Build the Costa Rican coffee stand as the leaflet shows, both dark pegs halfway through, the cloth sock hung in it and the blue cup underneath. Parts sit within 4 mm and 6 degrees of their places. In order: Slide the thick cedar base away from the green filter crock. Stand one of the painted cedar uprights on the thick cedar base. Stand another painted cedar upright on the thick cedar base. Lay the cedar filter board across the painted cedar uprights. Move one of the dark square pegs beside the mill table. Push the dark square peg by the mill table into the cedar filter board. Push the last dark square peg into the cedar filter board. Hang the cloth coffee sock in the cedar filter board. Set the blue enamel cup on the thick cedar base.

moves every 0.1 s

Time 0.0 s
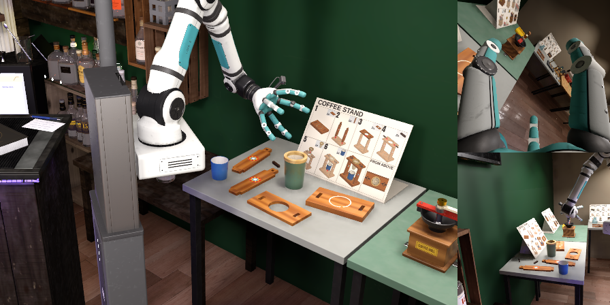C526 R552694708571529436433502426158t500410647i585472647m553573647r447573647l415472647e477591700

R499499499
Ri502499499l498499499
Ri510497495l490497495
Ri519494489l481494489
Ri518494489l482494489
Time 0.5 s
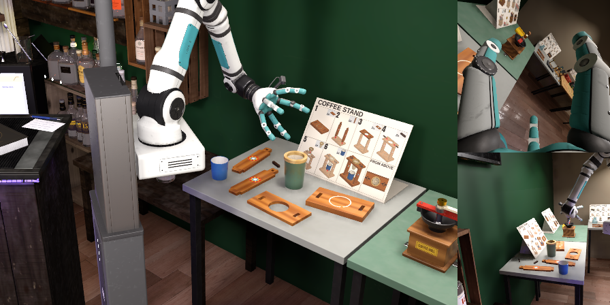C526 R552694708571529436433502426158t500410647i598468640m553573647r447573647l402468640e477591700

Ri516495489l484495489
Ri512496491l488496491
hold
hold
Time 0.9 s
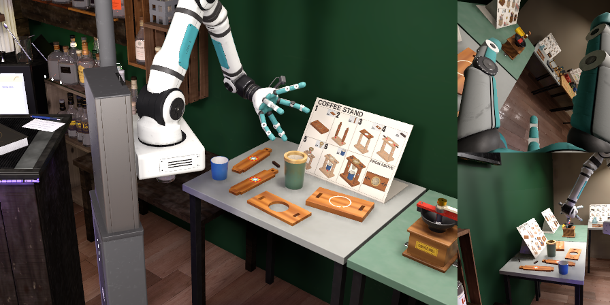C526 R552694708571529436433502426158t500410647i612463630m553573647r447573647l388463630e477591700

R500500498502501500500
R503501498509505499500t500504500m498497500r502497500
R507503499517509498500t500505500m497496500r503496500
R509504500523512498500t500505500
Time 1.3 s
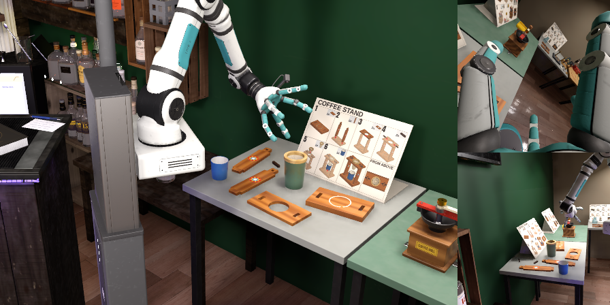C526 R554696708566539436426515434155t500414647i613463629m550569647r450569647l387463629e477590699

R509505499526514498500t500504500m498497500r502497500
R508506499526515497500t500503500m498497500r502497500
R507507500525516497500t500503500
R508506501525517497500t500507502i499500501m496494502r504494502l501500501
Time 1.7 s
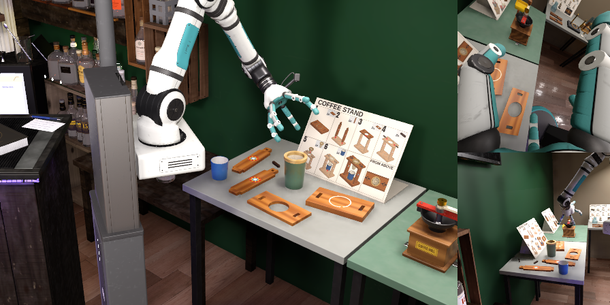C526 R557700709553561441415539464147t500419647i613463629m548566647r452566647l387463629e478588693

R508507501524518497500t500499500i500500499m500500499r500500499l500500499
R508507501523518496500t500501500m499498500r501498500
R508507501523519496500t500513502i498501502m492490502r508490502l502501502
R508507502523520496500t500499499i504499496m501501499r499501499l496499497
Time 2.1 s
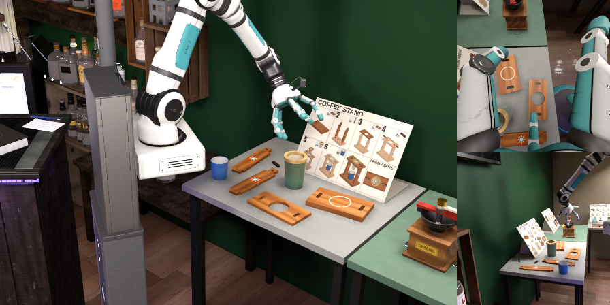C526 R561704710541578452413549505132t500427649i609464633m544560648r456560648l391464633e480586688

R509508502522520496500i504499496m502503499r498503499l496499496
R510509502520521497500t500492498l497499497
R511509502520522497500t500497499
R512511502519523497500
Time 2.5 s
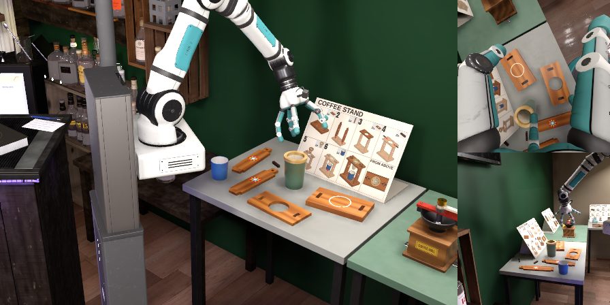C526 R565708712532589466424545547145t500419647i610464632m547565647r453565647l387463629e483587686

R513511501519523497500i504499496
R514512501518524497500
R515513501517524497500
R516516501516525498500
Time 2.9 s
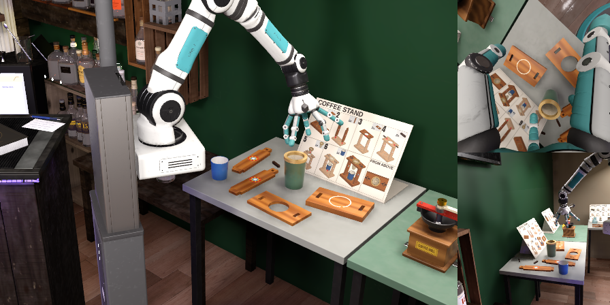C526 R571714714526594478446533577145t500419646i611464631m547565647r453565647l387463629e489589685

R517517500515525498500
R519519500514526499500i503499497
R520521499514526499500
R521525498514526499500
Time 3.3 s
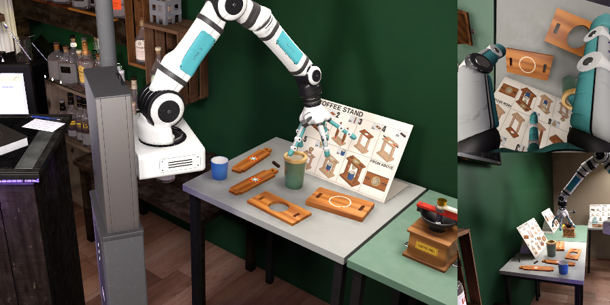C526 R579723715521597490482514597145t500419646i612464630m547565647r453565647l387463629e498595685

R522527498513527500500i502499498
R523531498512527501500
R524535497512527501500
R524542496511527501500i500500499
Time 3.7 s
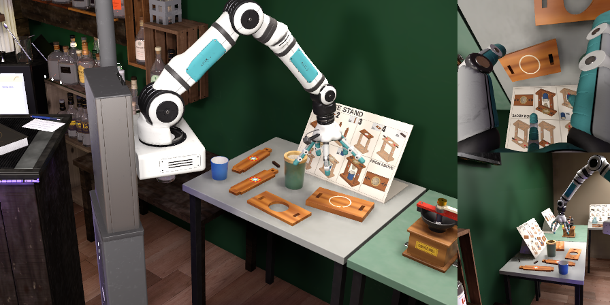C526 R590737715517599500523496597145t500419646i613463629m547565647r453565647l387463629e511605685

R523547496510525501500
R518543498507518501500
R511533499504511500500i503499497
R505518499i504499496
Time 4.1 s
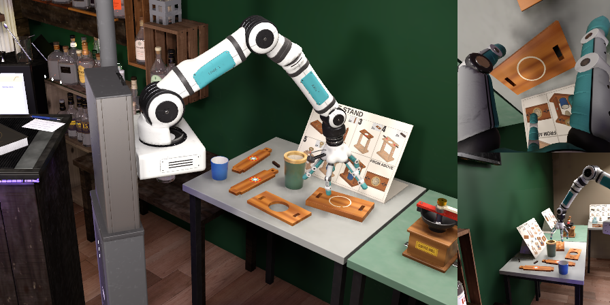C526 R598756714516599506551487585145t500419646i610464632m547565647r453565647l387463629e522619686

Ri504499496
hold
Ri504499496
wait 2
R499499498
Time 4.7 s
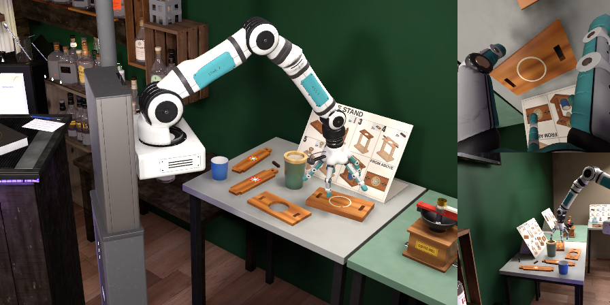C526 R598757714516598506551487585145t500419646i611464631m547565647r453565647l387463629e523620686

hold
hold
R499498499
hold
R499499499
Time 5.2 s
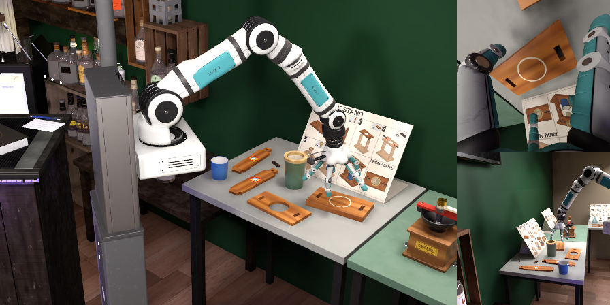C526 R598757714516598506551487585145t500419646i611464631m547565647r453565647l387463629e523620686

hold
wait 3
R504514501499500505500
R509528503497501510500
R510534503497501511500
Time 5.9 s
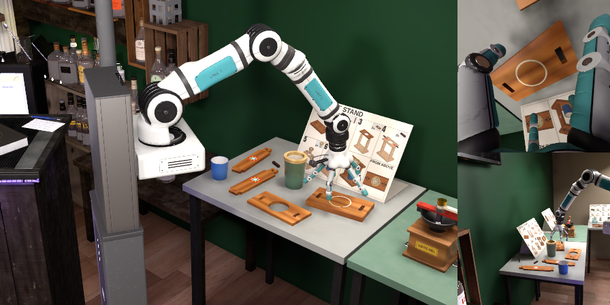C526 R600763715509600503552493585145t500419646i611464631m547565647r453565647l387463629e527628688

R508530503498500509500
R504523501499500505500
R501516499499500502500
R500512499
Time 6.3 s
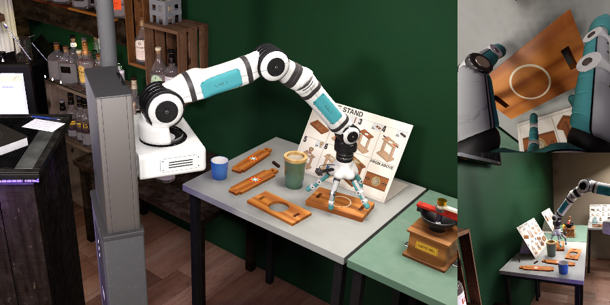C526 R602773716500600501552499585145t500419646i611464631m547565647r453565647l387463629e532642689

R500511499
R500507499
R499502499
hold
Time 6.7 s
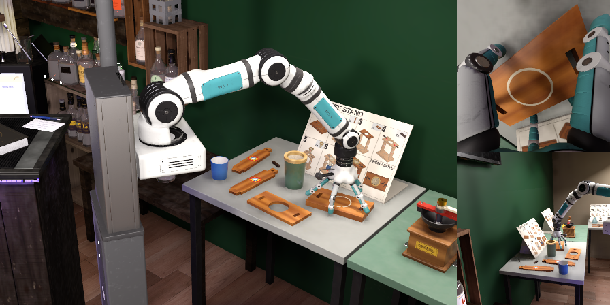C526 R602777716500600500552500585145t500419646i611464631m547565647r453565647l387463629e532645690

Rt500502500i501499498m499499500r501499500
Rt500505500m497496500r503496500
Rt500505500
Rt500504500m497496500r503496500
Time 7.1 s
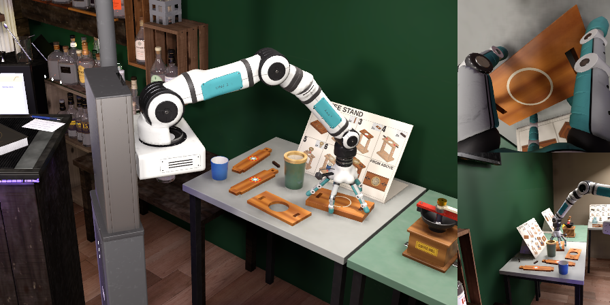C526 R602777716500600500552500585137t500424646i609465633m545562647r455562647l387463629e532645690

Rm497496500r503496500
Rt500502500m497496500r503496500
Rt500502500m500499500r500499500
Rt500503500m501501500r499501500
Rt500503501i504499496m497496501r503496501l501500501
Rt500512501i502500498m491488501r509488501l505502504
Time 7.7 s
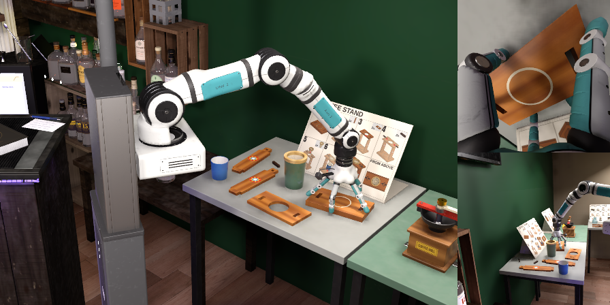C526 R602777716500600500552500585131t500427647i608465633m543560647r457560647l387463629e532645690

Rt500521501i499501501m486481501r514481501l506502505
Rt500524500i496501503m487480500r513480500l506502505
Rt500526499i495501504m489480499r511480499l506502505
Rt500527499i496501503m492480499r508480499l506502505
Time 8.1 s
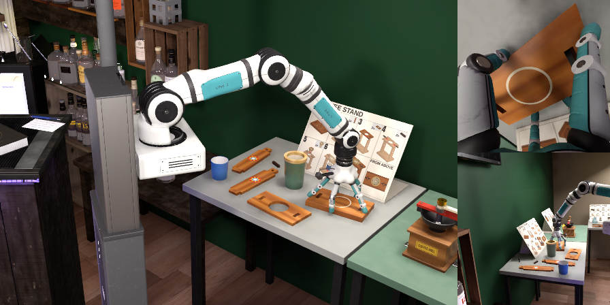C526 R602777716499600500552500585124t500427647i604466637m538557647r462557647l394466635e532645690

Ri496501503l506502505
Rt500526499m493480499r507480499l506502504
hold
Rm494479499r506479499l506502504
R501497497501497500500
R503494496501494500500m495478499r505478499l506502504
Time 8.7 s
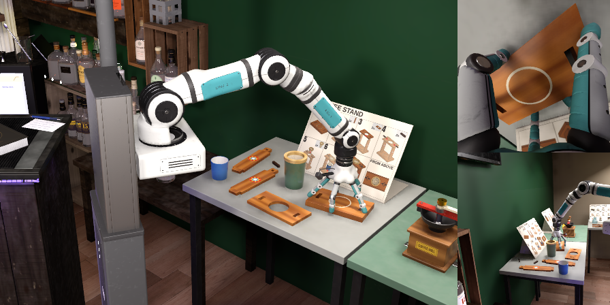C526 R602777716499600500552500585124t500427647i604466637m538557647r462557647l396466636e532645690

R506494494501490499500
R507496493500488499500m496478499r504478499l506502504
R507497492500487500500
R507497493500487500500
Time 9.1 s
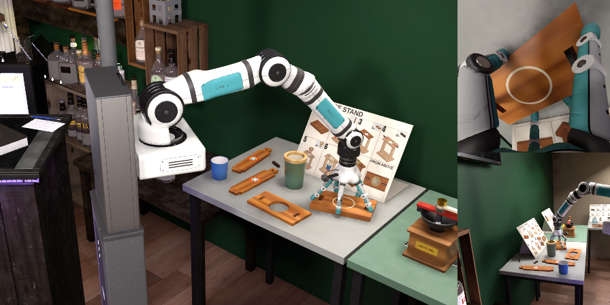C526 R605776713500600500538500592124t500427647i604466637m538556647r462556647l397466637e533645688

R506497492500487500500i496502503m497477499r503478499l506502504
R506498493500488500500
R504501495500492499500m498477499r502477499
R502504497500496499500
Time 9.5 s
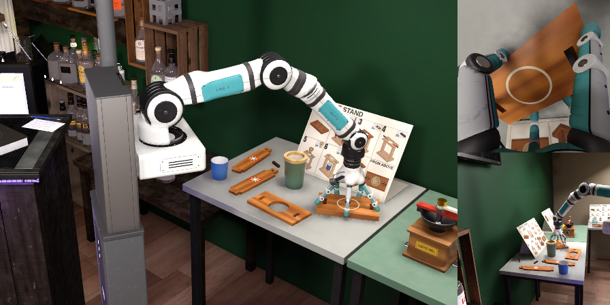C526 R608776711500600500519500598124t500426647i604466637m539556647r462556647l397466637e534647687

Rm499477499r501478499
R500500499
hold
Rm499478499r499478499
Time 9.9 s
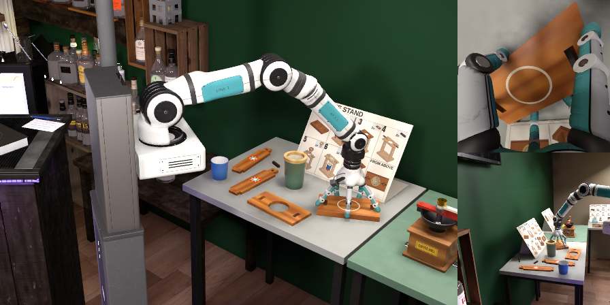C526 R608777710500600500518500598124t500426647i604466637m539556647r462556647l397466637e534648687

R499498499500500500500
Rm500478499
hold
Rm501478498r498478498
R500499499t500523500i497502502m501481499r498481499l504502503
Rt500510501i499501501m499493500r501493500l502501502
R499500499501500500500t500501500i500500501m500501500r500501500l500501500
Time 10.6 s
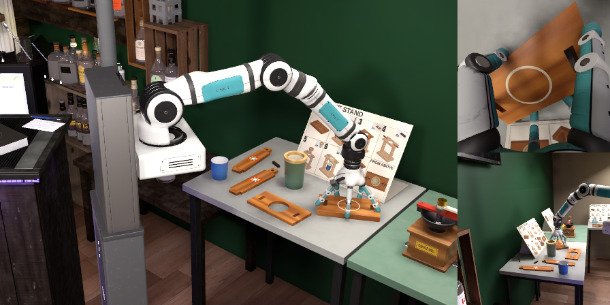C526 R608777710500600500519500598124t500425647i604466637m539556647r461556647l397466637e534648687

Rt500499500m501501500l501500500
Rr499501500l500501500
Ri501500500m501500500r499500500
Rt500499500m502501500r498501500l501500501
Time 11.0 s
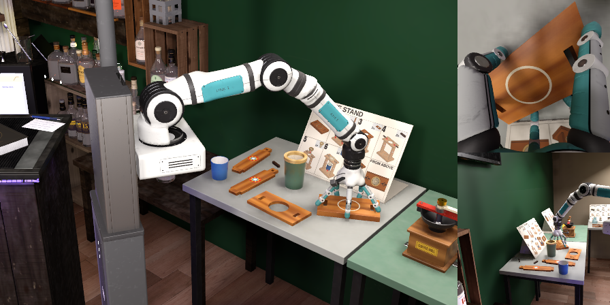C526 R608777710500600500519500598128t500423646i605466636m539558647r461558647l396466636e534648686

Rt500496500i502500499m505505500r495505500l499500499
Rt500496500i504499497m507506500r493506500l496499497
Rt500498500i505499496m505504500r495504500l494499496
Rt500501500i506498495l494499495
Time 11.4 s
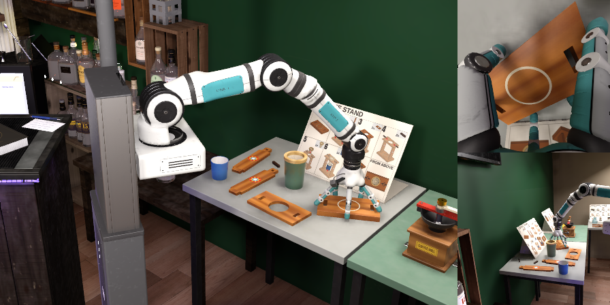C526 R608777710500600500518500598141t500419646i609465633m546563647r455563647l391464632e534648686

Rt500502500l495499495
Rt500502500l498499498
R499491499l496498496
R499481499i501500499l496499496
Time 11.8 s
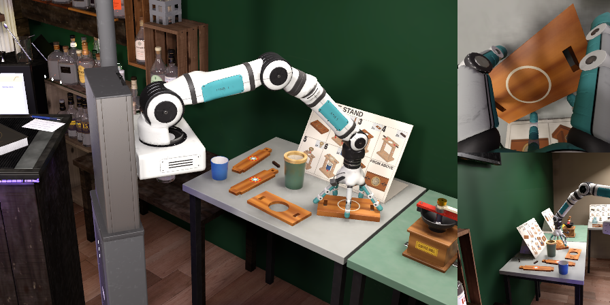C526 R608776710500600500518500598140t500421646i612463630m546563647r455563647l389464631e534647686

R500468499
R499460499
R499469499l498499498
R499487499
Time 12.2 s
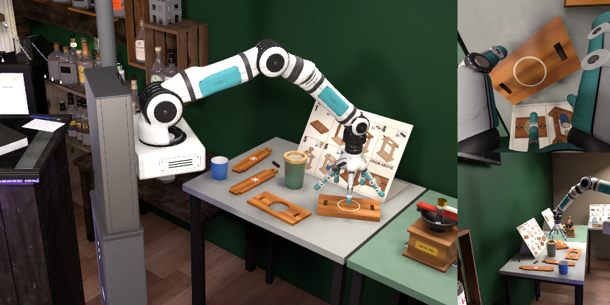C526 R608762710500600501518499598140t500422646i613464629m546563647r455563647l390464632e531637685

hold
Rl497499497
hold
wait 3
R499484510502496493500t500503500m499499499r501499499l499500499
